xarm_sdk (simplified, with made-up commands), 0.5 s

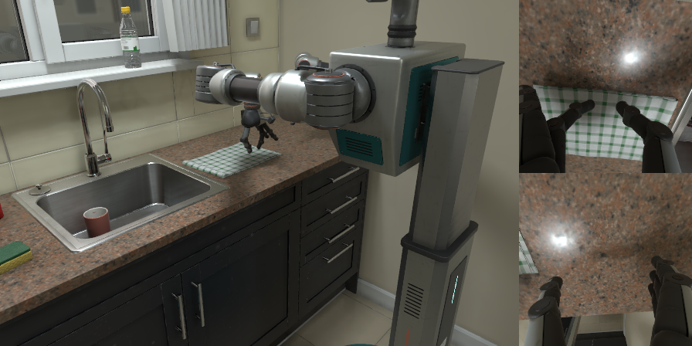R 644 -389 283, 0 -3 -100, 3 -100 3, 126, tips 0 -75 145, 23 74 147, 0 74 147, -23 74 147. L 595 -37 251, 0 -3 -100, -4 100 -3, 31, tips 0 25 145, 23 -100 132, 0 -24 146, -23 -100 132. Base. Camera -422 964 750, 65 -65 -39, -71 -70 -2
right.set_servo_cartesian([643.8, -388.9, 282.7, 178.3, 0.0, 1.6])
right.set_gripper_position(850)
right.move_thumb(0.0, -75.2, 145.1)
right.move_index(23.0, 73.7, 146.7)
right.move_middle(0.0, 73.7, 146.6)
right.move_ring(-23.0, 74.0, 146.8)
left.set_servo_cartesian([595.4, -36.9, 250.9, -178.2, -0.3, -177.8])
left.set_gripper_position(208)
left.move_thumb(0.0, 25.0, 145.2)
left.move_index(23.0, -99.9, 131.6)
left.move_middle(0.0, -23.6, 146.4)
left.move_ring(-23.0, -99.9, 131.6)
base.move(0.0, 0.0, 0.0)

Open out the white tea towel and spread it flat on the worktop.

right.set_servo_cartesian([634.3, -438.2, 282.4, 178.0, 0.1, 0.4])
right.move_thumb(0.0, -75.3, 145.0)
right.move_index(23.0, 73.6, 146.8)
right.move_middle(0.0, 74.1, 146.5)
right.move_ring(-23.0, 73.9, 146.8)
left.set_servo_cartesian([614.3, -136.4, 226.7, -178.0, 0.2, -177.9])
left.move_thumb(0.0, 24.9, 145.2)
left.move_index(23.0, -104.0, 127.5)
left.move_middle(0.0, -23.1, 146.7)
left.move_ring(-23.0, -104.0, 127.4)
base.move(0.0, -0.1, 0.0)
